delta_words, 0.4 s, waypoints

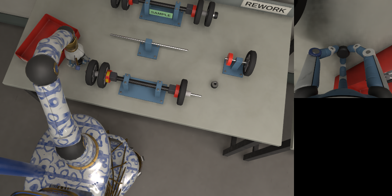R -331 1280 599, 0 100 0, -97 0 23, 25, tips 0 -20 145, 17 11 145, -19 10 145. Base. Camera 1293, 0 95 30, 100 0 0

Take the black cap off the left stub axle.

R down 3 open 10t500530481i463478465m538479465
